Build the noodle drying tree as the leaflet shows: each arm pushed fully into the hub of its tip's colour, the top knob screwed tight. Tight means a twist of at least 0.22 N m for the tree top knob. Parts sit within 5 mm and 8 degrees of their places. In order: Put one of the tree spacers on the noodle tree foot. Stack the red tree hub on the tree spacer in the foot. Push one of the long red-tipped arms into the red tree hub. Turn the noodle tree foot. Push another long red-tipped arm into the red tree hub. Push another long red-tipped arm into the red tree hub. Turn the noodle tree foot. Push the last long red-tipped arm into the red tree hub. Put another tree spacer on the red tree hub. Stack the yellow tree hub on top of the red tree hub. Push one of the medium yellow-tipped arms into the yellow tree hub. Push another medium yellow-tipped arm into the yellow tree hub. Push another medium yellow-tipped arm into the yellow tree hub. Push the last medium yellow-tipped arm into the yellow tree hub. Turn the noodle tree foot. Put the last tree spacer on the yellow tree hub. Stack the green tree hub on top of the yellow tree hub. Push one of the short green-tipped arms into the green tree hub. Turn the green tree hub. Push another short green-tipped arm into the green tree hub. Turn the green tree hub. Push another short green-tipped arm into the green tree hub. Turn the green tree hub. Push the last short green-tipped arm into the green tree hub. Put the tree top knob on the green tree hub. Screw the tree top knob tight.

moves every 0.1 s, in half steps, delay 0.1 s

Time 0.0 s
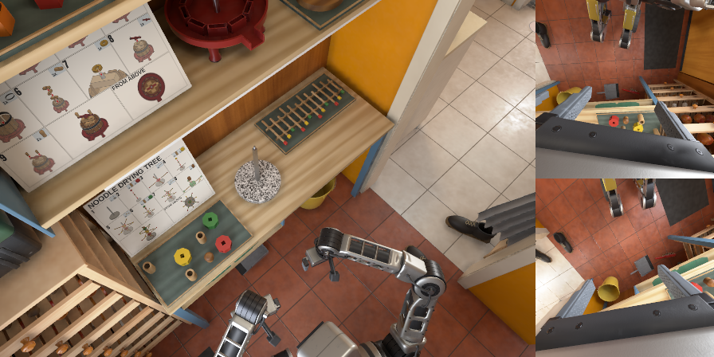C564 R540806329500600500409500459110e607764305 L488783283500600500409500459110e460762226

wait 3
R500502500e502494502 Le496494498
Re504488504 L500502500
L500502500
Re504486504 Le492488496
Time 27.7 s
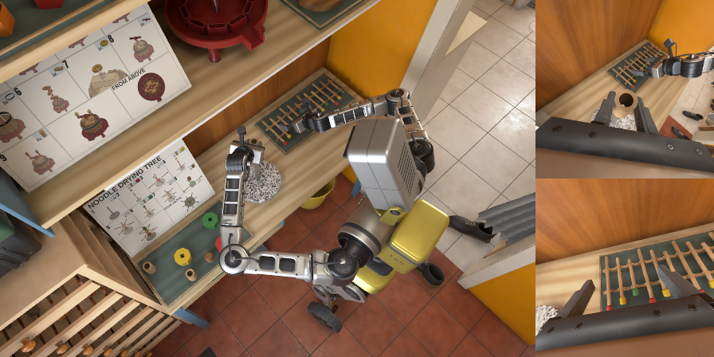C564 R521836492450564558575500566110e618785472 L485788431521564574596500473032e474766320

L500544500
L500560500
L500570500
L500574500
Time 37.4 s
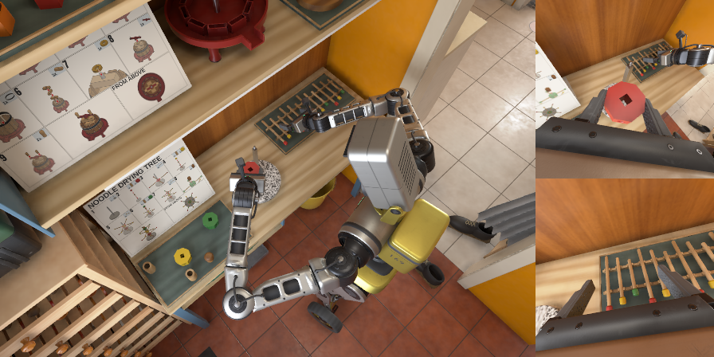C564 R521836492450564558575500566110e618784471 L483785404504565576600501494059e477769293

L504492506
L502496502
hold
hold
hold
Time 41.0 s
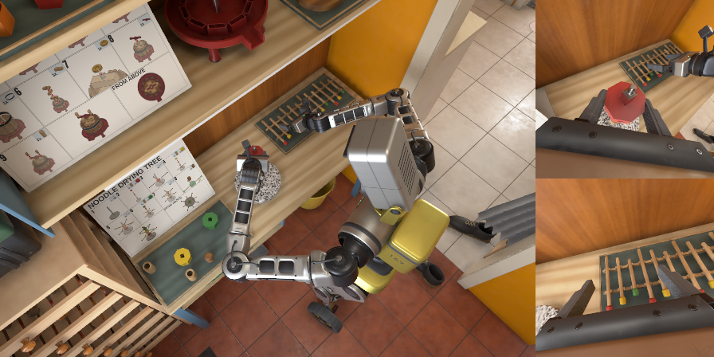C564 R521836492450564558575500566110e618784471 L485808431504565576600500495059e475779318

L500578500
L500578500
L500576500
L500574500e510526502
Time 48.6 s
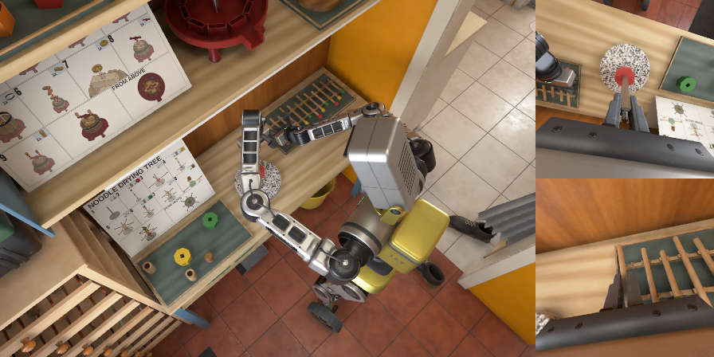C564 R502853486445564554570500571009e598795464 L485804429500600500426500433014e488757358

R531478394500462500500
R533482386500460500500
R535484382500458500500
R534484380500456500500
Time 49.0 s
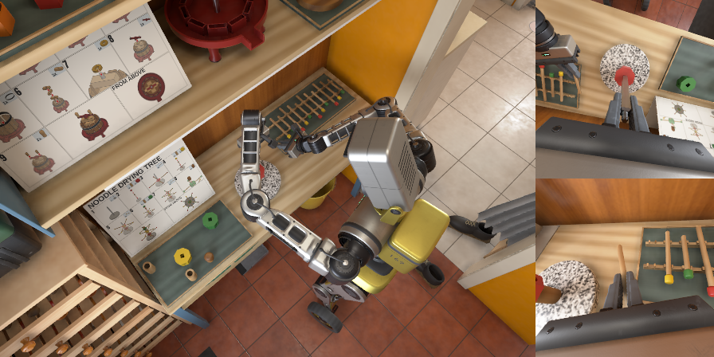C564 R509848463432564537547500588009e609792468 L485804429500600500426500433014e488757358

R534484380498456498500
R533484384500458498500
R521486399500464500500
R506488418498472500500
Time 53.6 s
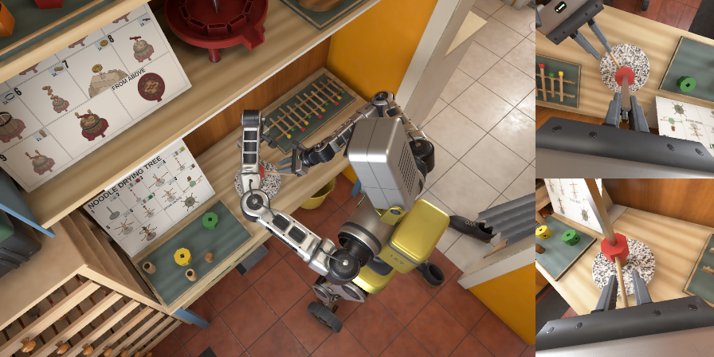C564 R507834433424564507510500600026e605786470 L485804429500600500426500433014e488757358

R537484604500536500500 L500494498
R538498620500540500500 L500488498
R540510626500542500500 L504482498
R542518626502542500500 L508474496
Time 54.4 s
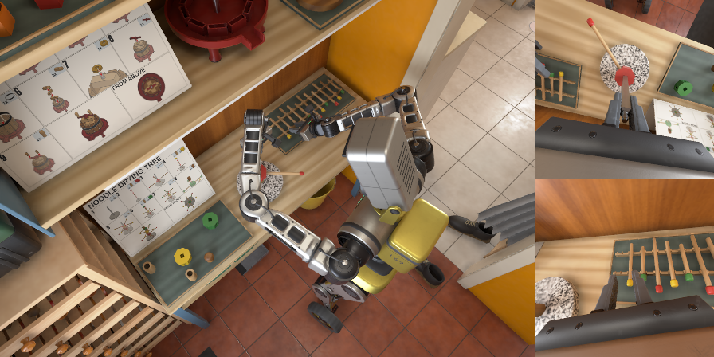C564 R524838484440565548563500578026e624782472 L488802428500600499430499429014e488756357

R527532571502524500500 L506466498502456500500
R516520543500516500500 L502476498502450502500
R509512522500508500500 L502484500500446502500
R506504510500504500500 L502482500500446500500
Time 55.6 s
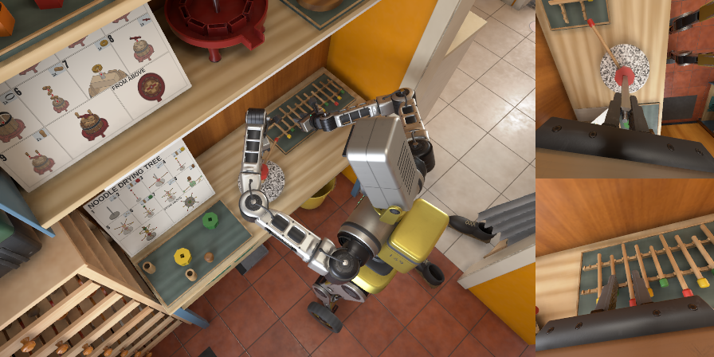C564 R529845499450565558575500566026e624784471 L488800428500600499542500409014e487755357

L504488498502460500500
L502494498500472500500
L500500498498484500500
L502502498
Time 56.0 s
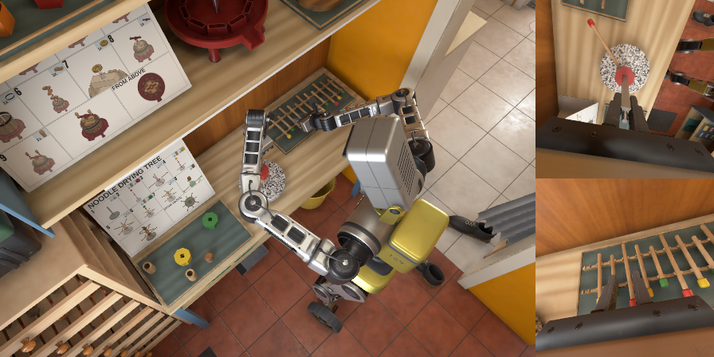C564 R529845499450565558575500566026e624784471 L489802428501600500566500425014e487756356

L504500498
L502500500
L502500500500500500500
L502500502
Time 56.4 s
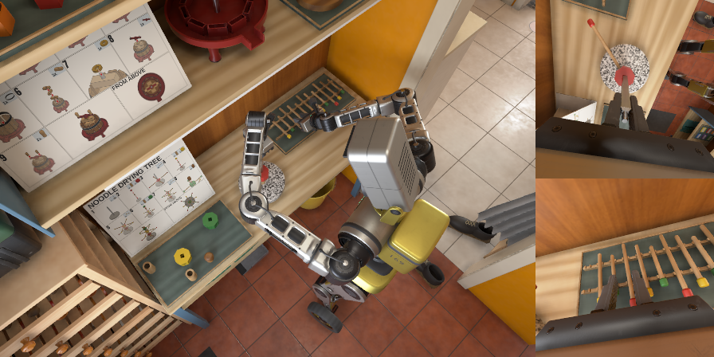C564 R529845499450565558575500566026e624784471 L489804428500600500567500426014e487756356

hold
hold
R496510508 L500502502
R489522519 L500504502
R479540529 L500506502
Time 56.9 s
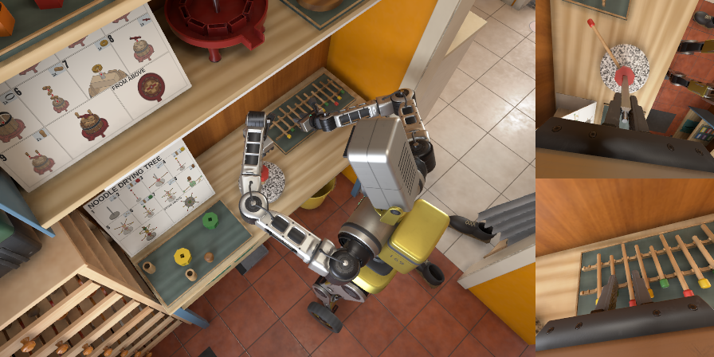C564 R528847500450565558575500566026e624785471 L489804428500600500567500426014e487757356

R474550535 L500508502
R474552535
R475546531
R481532523
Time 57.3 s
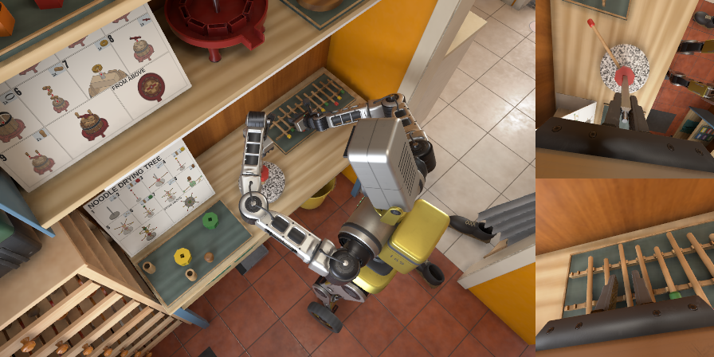C564 R523857507450565558576500566026e616789470 L489804428500600500567500426014e487757356

R489520515
R496510506
R500504502
hold
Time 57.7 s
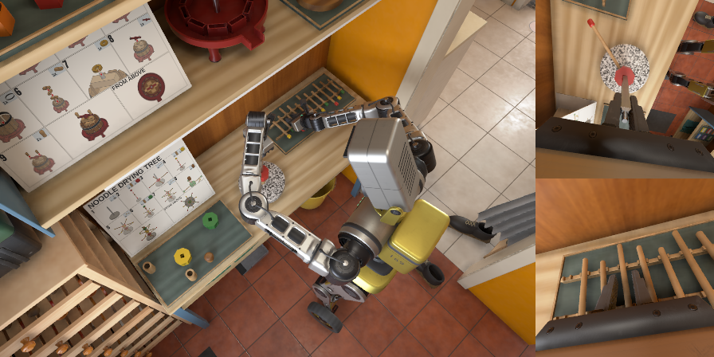C564 R521861510450564558575500566026e612792468 L489804428500600500567500426014e487757356

R500500502500500500474
hold
hold
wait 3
R500490500
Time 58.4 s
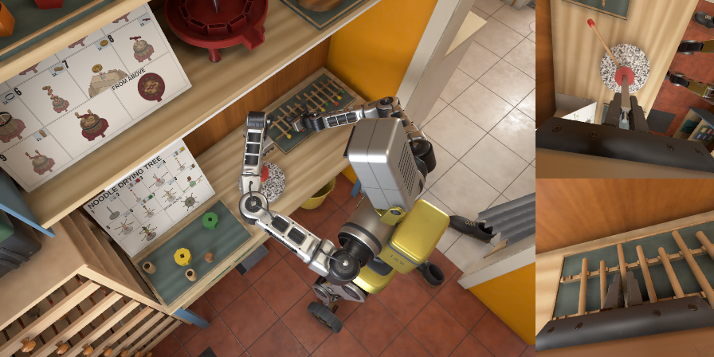C564 R521860510450564558575500566009e612792468 L489804428500600500567500426014e487757356

R500480496
R501470480500494500500
R500464458500488500500
R501466430500480500500e532478509
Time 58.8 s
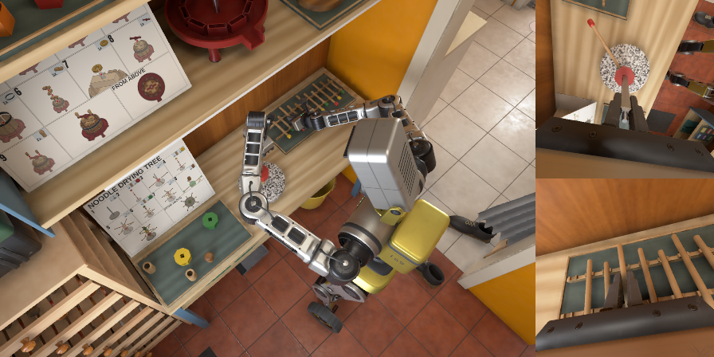C564 R521856508449564557574500567009e614790469 L489804428500600500567500426014e487757356

R502474404500472500500e532480507
R501480388500468500500
R502484380500466500500
R502486376500466500500
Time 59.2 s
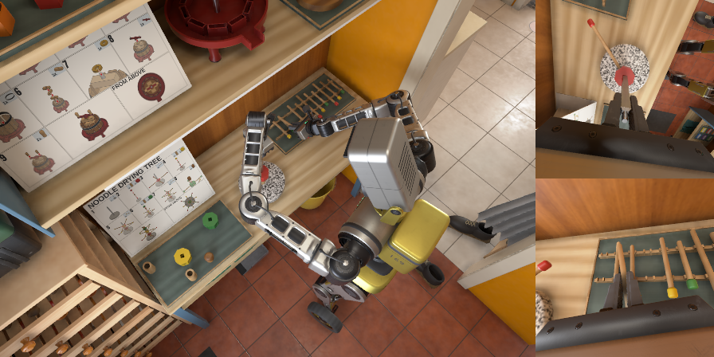C564 R521850488439564546560500580009e621786471 L489804428500600500567500426014e487757356

R502488376498464500500
R504488376498464500500
R504486376500466500500
R504486376500466500500
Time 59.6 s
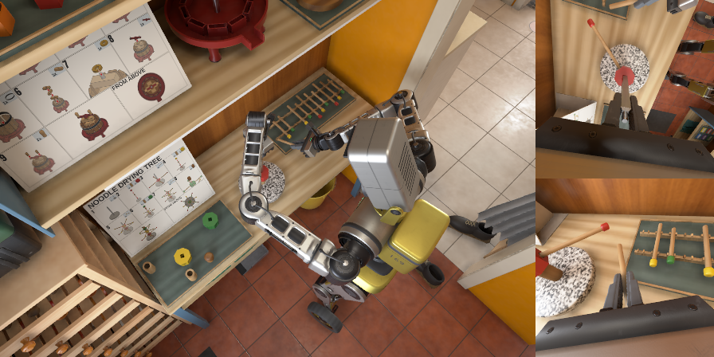C564 R523846457428564526534500594009e624786470 L489804428500600500567500426014e487757356

R502486378498466500500
R495490394498470500500
R484492415500476500500
R473494445500482500500
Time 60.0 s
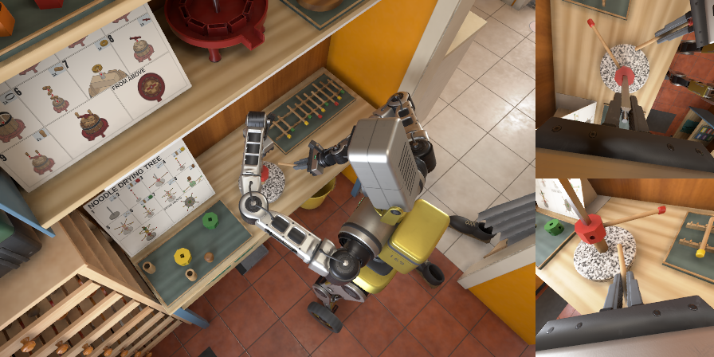C564 R523844435424564511514500599009e621788470 L489804428500600500567500426014e487757356

R467496472500490500500
R471498489
R480500499
R488500503
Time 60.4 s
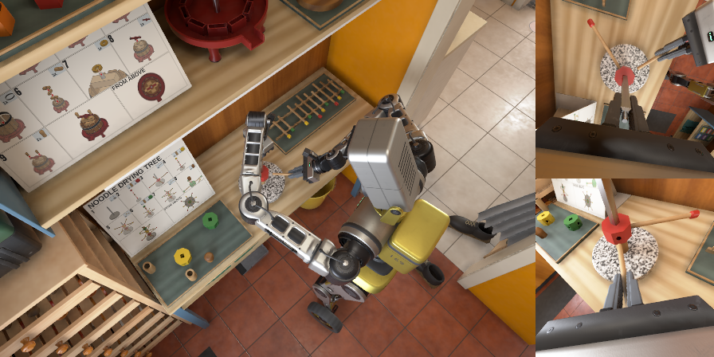C564 R517842426423564504505500600009e612790469 L489804428500600500567500426014e487757356

R494500502
hold
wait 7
R500502502
hold
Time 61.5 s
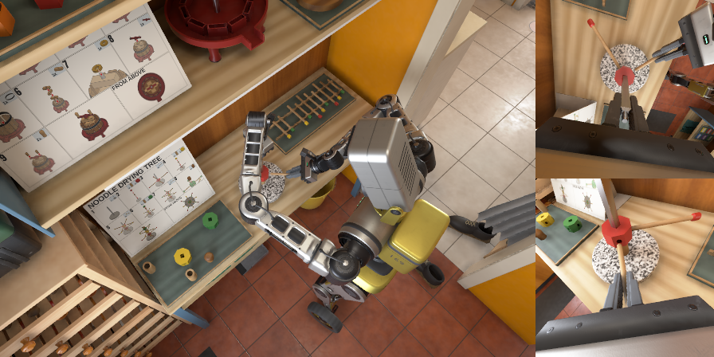C564 R516843426423564504505500600009e611790469 L489804428500600500567500426014e487757356

hold
R500500502
hold
R496498502
R494498502
R490500502
R490500502
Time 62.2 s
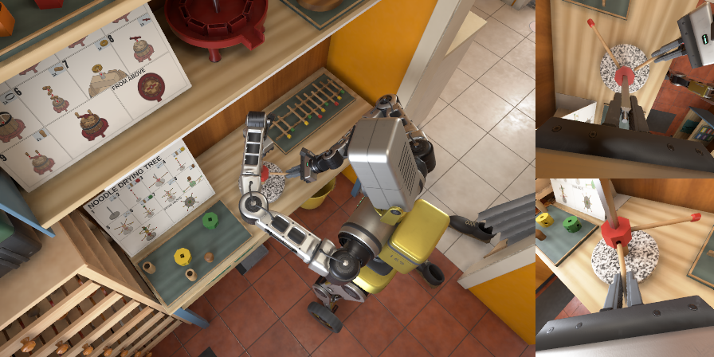C564 R515842427423564504505500600009e611790469 L489804428500600500567500426014e487757356

R488500503
R488500501
R488500501
R488500503
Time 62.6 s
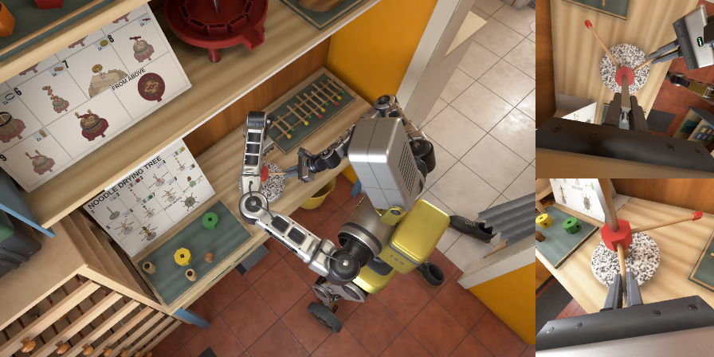C564 R513842427423564504505500600009e609790469 L489804428500600500567500426014e487757356

R488500503
R488500503
R488500501
R488500501
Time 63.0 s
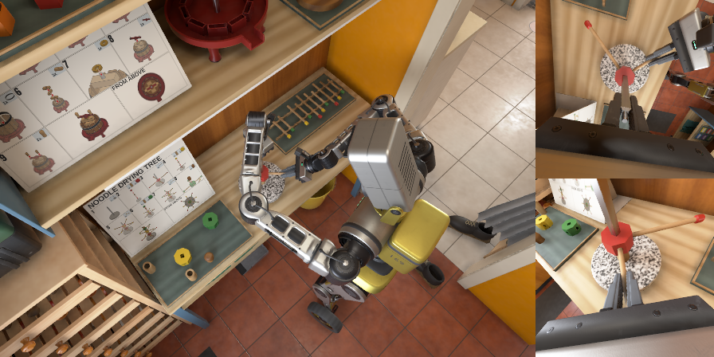C564 R510842427424564504505500600009e607790469 L489804428500600500567500426014e487757356

R490500502
hold
hold
R500502502500500500500
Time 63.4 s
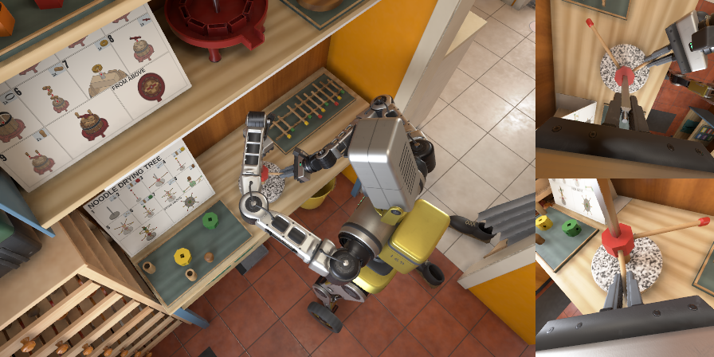C564 R509842427424565504505500600009e606790468 L489804428500600500567500426014e487757356

hold
hold
R498500500
R498500500500500500517
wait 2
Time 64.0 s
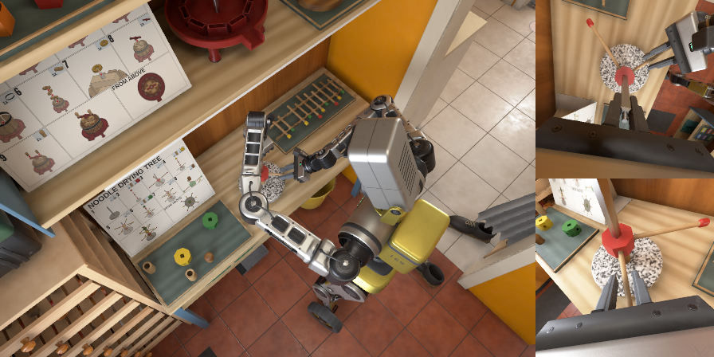C564 R509842427424564504505500600026e606790468 L489804428500600500567500426014e487757356

hold
R502500502
R502490502
R506478504
R517464513500502500500
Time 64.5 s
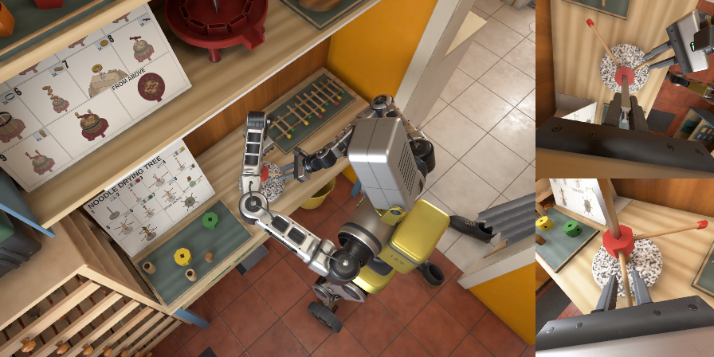C564 R509841427423564504505500600026e606789469 L489804428500600500567500426014e487757356

R527456527500508500500
R537458554500514500500
R544470578498520500500 L502506502
R547484600498526500500 L502500502
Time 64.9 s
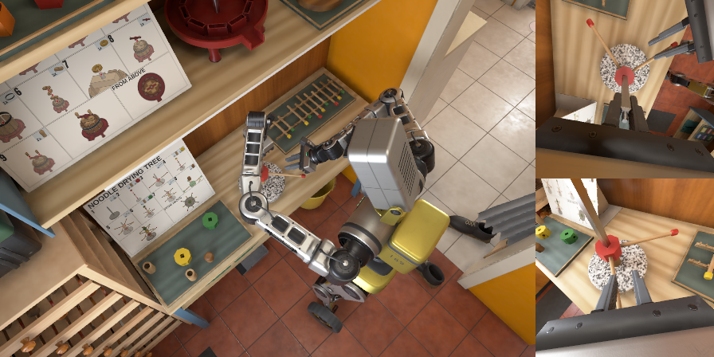C564 R516832436424564510513500599026e613784471 L489804428500600500567500426014e487757356

R547494612500528500500 L502494502
R548504618500530500500 L502484502
R550510618500530500500 L502476502
R551512616500530500500 L502468500500494500500
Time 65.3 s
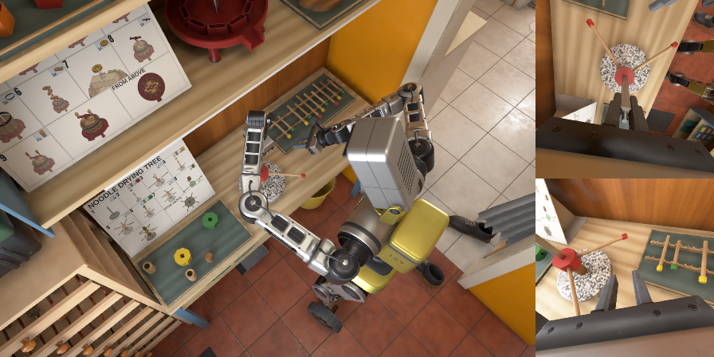C564 R526832460428564525534501594026e629778472 L489803428500600499567499426014e487756356

R551514616502530500500 L502464498502486500500
R551518614502530500500 L502468498502472500500
R551522614500530500500 L502476500500460502500
R551528612500530500500 L502480500500450502500
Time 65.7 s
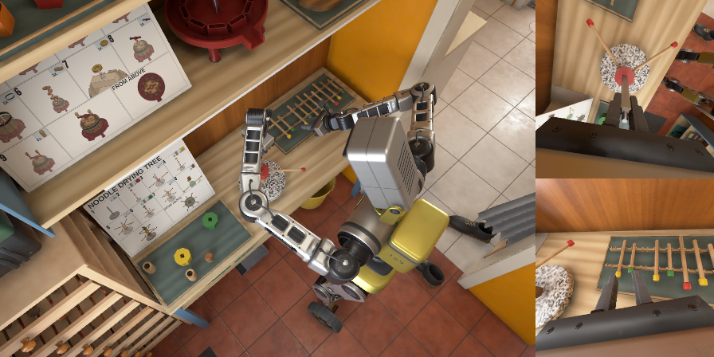C564 R536835486436565541554500584026e639775470 L489801428501600500578499438014e487755356

R551532610502530500500 L502482498500448502500
R547532600502528500500 L502480498502448500500
R542530584500524500500 L502482498502446500500
R529522559500516500500 L502482498500446500500
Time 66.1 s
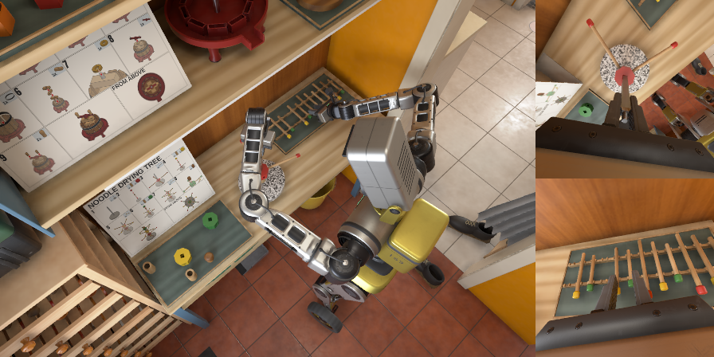C564 R546842510446565554571500571026e641776470 L489800428500600500597500474014e487754357

R518512535500510500500 L502482498500448500500
R509504516 L502482498500448500500
R506502506502502500500 L502482498500446500500
L502482500500446502500
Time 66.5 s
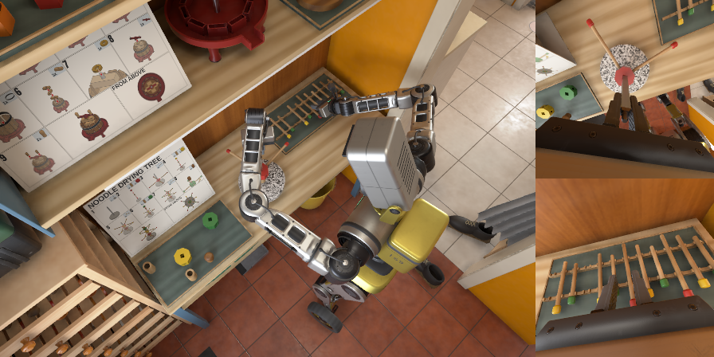C564 R549845517450565557575500566026e640777470 L489800428500600499599500516014e487754357

R502498500 L502482500500446502500
L502482498502448500500
L502484498502454500500
L504490498500466500500
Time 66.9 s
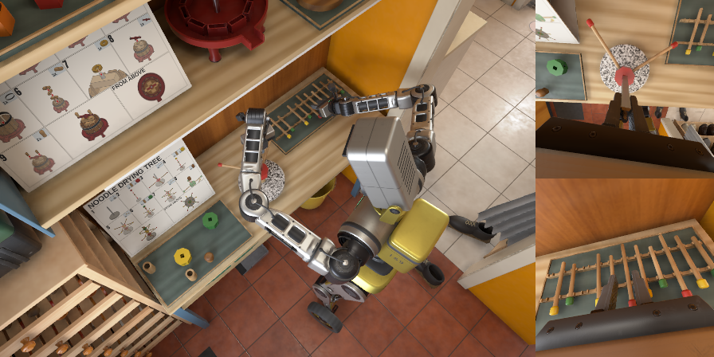C564 R550846517450565558575500566026e640777470 L488801428500600500584500555014e487754356

L504496498500478500500
L504502498500490500500
L502502498
L502498498
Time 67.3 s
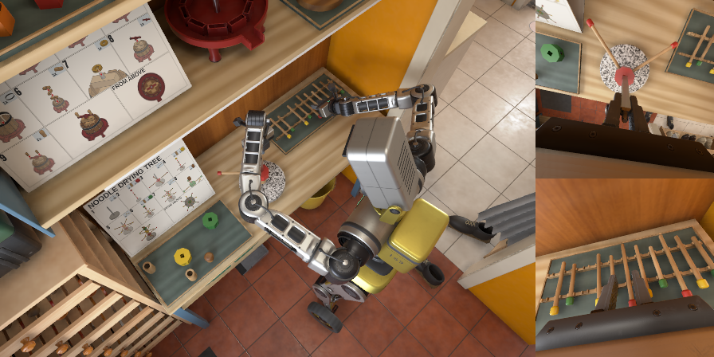C564 R550845517450564558575500566026e640777470 L489804428500600500575500567014e487756356

L500500498500500500500
hold
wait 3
R500498498
hold
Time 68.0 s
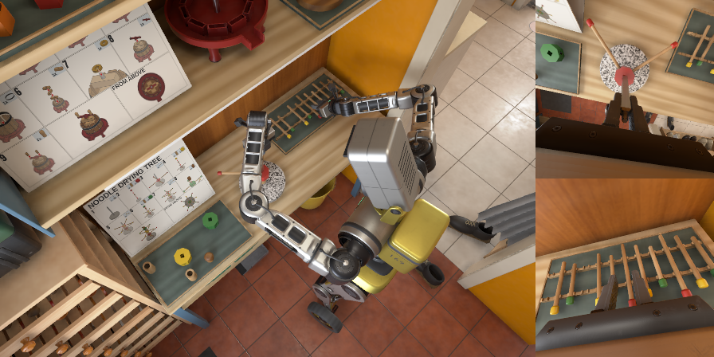C564 R550845517450564558575500566026e640777470 L489804428500600500575500567014e487756356

hold
hold
R494510506 L496502498
R487522515
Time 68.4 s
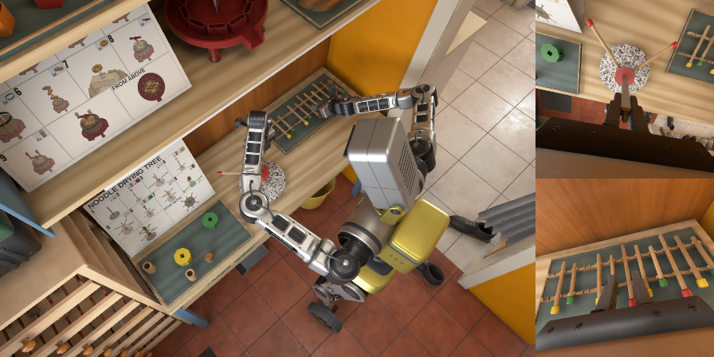C564 R550845517450564558575500566026e640777470 L489804428500600500575500567014e487756356

R477540525 L496504500
R472550533e450524506 L496506498
R472552535
R475544531500500502500
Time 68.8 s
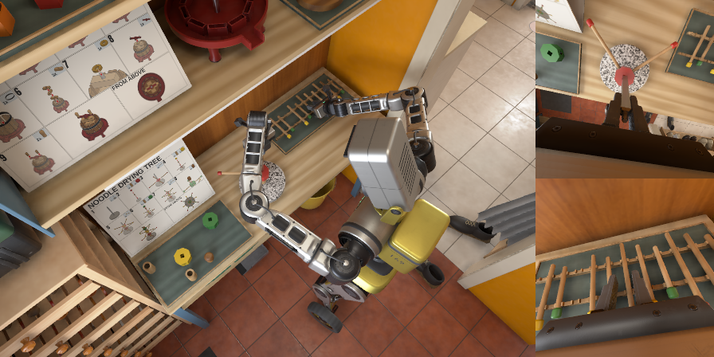C564 R545854523450564558575500566026e632782471 L489804428500600500575500567014e487756356

R483532519
R489518513
R494508506
hold
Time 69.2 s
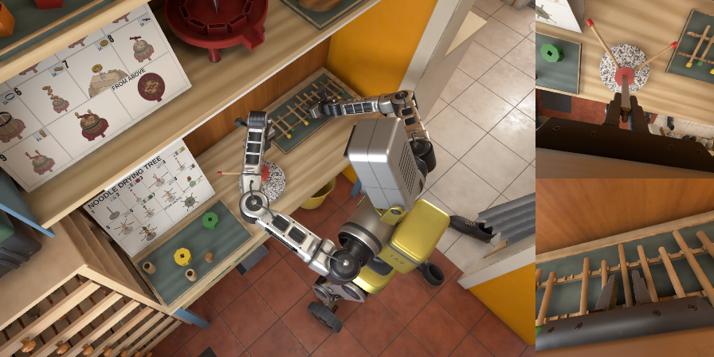C564 R541860527449564558575501566026e624786470 L489804428500600500575500567014e487756356

hold
hold
R500500500500502500474
hold
hold
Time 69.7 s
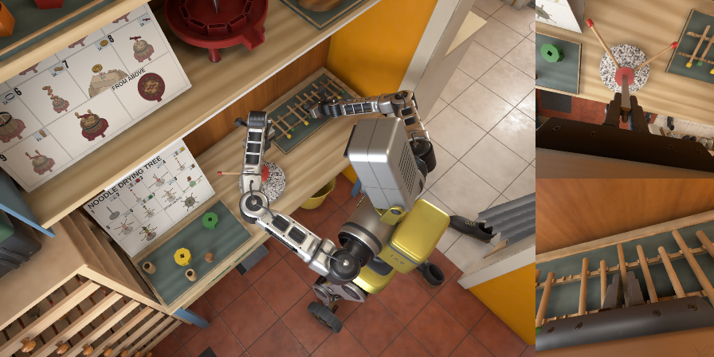C564 R541861527450564558576500565009e624786470 L489804428500600500575500567014e487756356

hold
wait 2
R498490498
R498478494500498500500
R495466478500494500500
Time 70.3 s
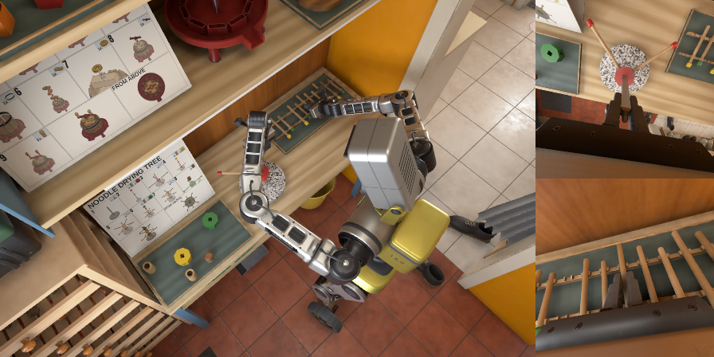C564 R541858526449564558575501566009e625785471 L489804428500600500575500567014e487756356

R492462456500490498500
R485468427500482500500
R479474401500476500500
R479482383500474500500
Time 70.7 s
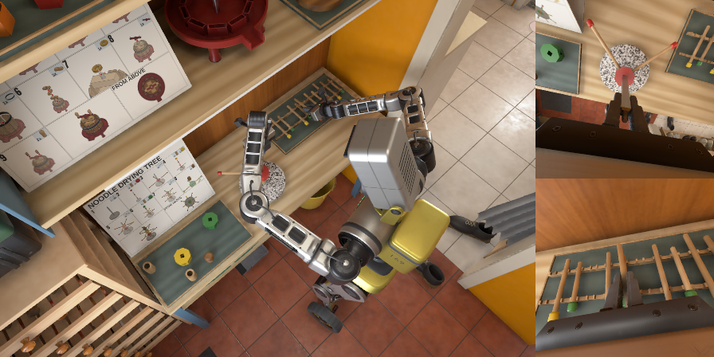C564 R539852514444564553568500573009e630782471 L489804428500600500575500567014e487756356

R476486377500472500500
R476488375498470500500
R476488371498470500500
R476488371500470500500
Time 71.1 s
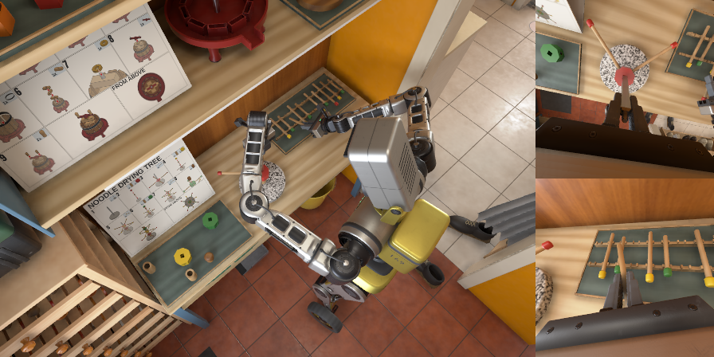C564 R534848483433564538549500587009e635781470 L489804428499600500575500567014e487756356

R476488371500470500500
R476488373500470500500
R478488373500470500500
R478490373500470500500
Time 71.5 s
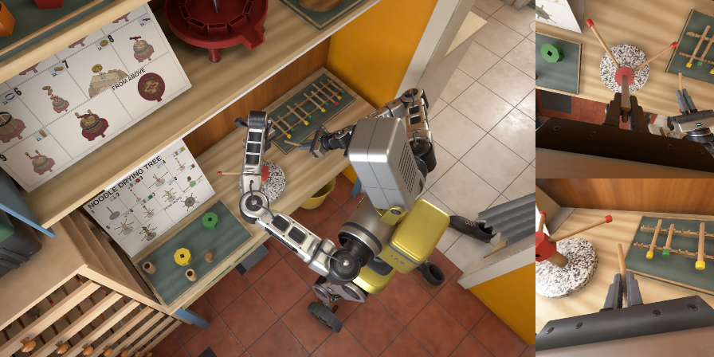C564 R530845459427564524531500595009e633783470 L489804428499600500575500567014e487756356

R478488375500472500500e456518502
R473488389498476500500e446518501
R466490411498478500500e442518497
R461496440500484500500e446516497
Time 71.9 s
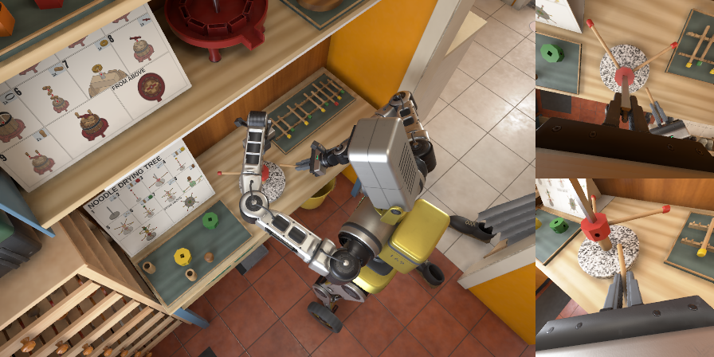C564 R525843433423564509511500599009e623787470 L489804428499600500575500567014e487756356

R458498468500492500500e452510496
R467498487e466504498
R478498497
R488500503
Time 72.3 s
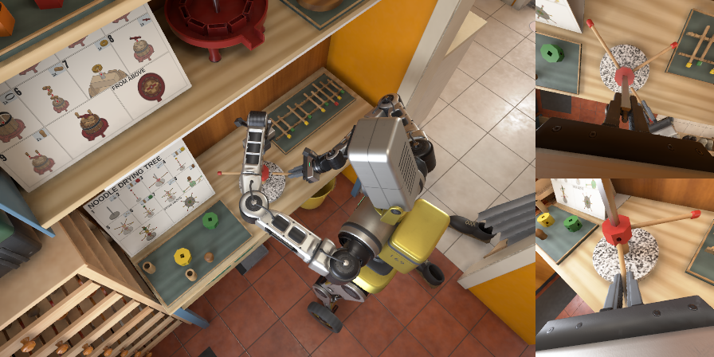C564 R517842426423564504506500600009e613790469 L489804428499600500575500567014e487756356

R492500502
hold
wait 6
R498502500
R494502502
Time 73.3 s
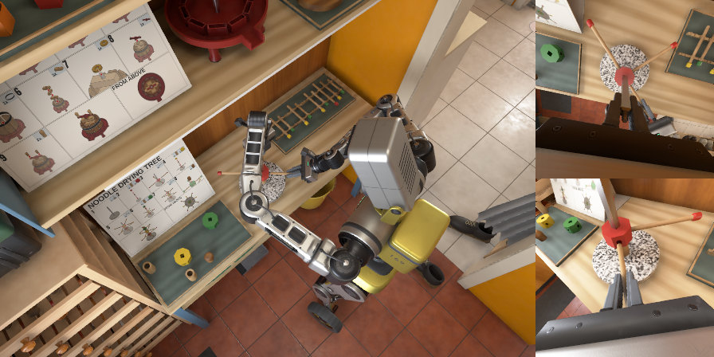C564 R516842427423564504506500600009e612790469 L489804428499600500575500567014e487756356

R490502502
R488500501
R488500499
R488500501
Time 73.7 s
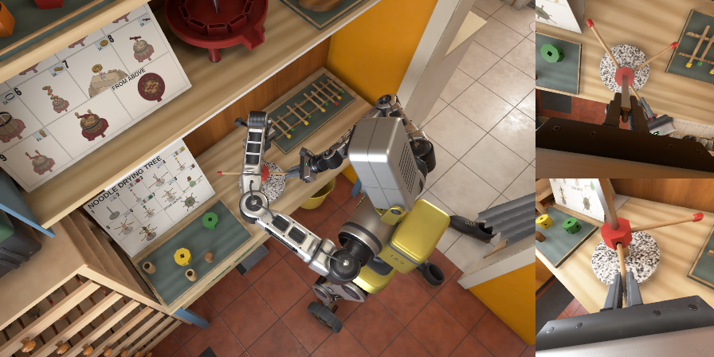C564 R514842427423564504506500600009e610790469 L489804428499600500575500567014e487756356

R488500501
R488500501
R488502501
R488502501
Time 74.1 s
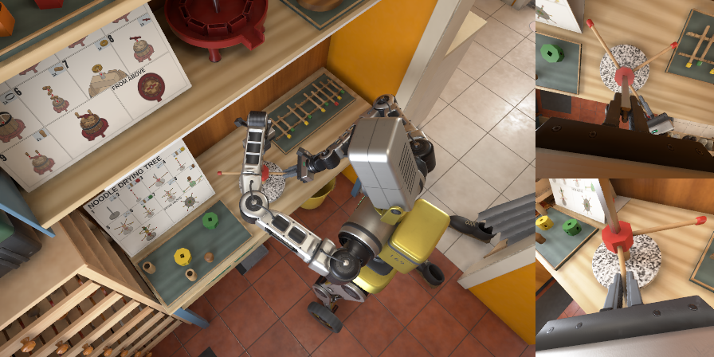C564 R512842427423564504506500600009e608790469 L489804428499600500575500566014e487756356

R488500501
R488500501
R488500503
hold
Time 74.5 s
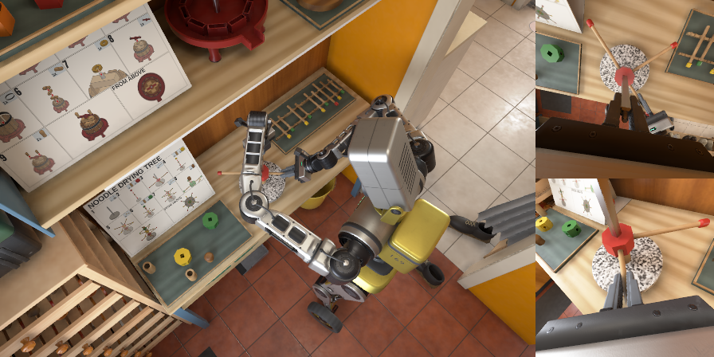C564 R510843427423564504506500600009e606790468 L489804428499600500575500566014e487756356

hold
R498502500500500500500
hold
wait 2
R498500500
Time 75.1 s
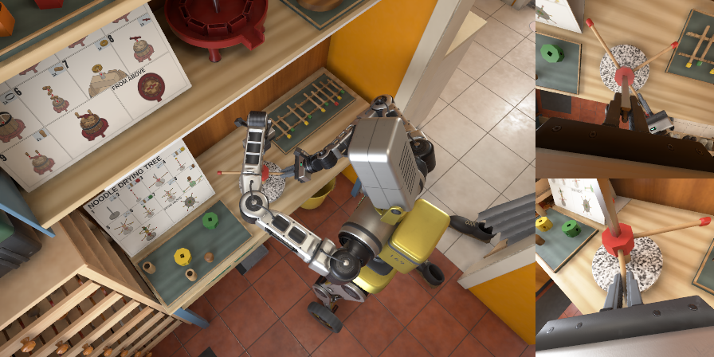C564 R510843427423564504506501600009e606790468 L489804428499600500575500566014e487756356

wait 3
R498502500500500500517
hold
hold
R500500500
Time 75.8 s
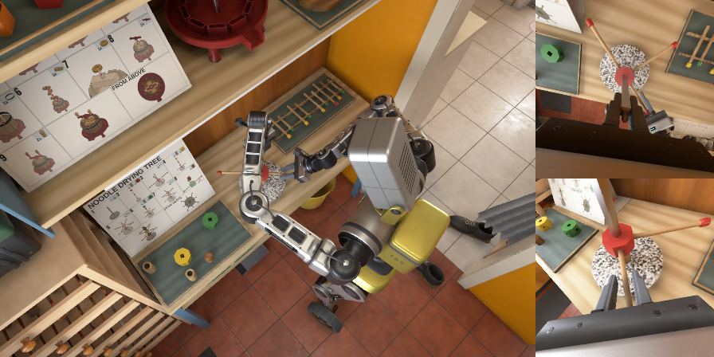C564 R509843427423564504506500600026e606790468 L489804428499600500575500566014e487756356

hold
R500492502
R502482502
R512470507
R525462519500504502500
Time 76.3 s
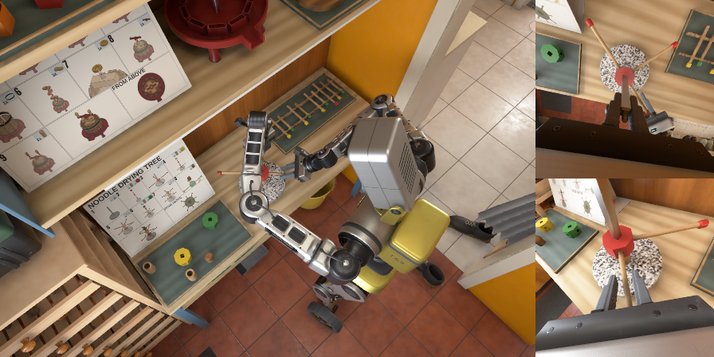C564 R510841427423564504506500600026e606789469 L489804428499600500575500566014e487756356

R536466540500510502500
R545478564500514500500 L498504498
R550494586500518498500 L498500500
R555508600500520500500 L498494498
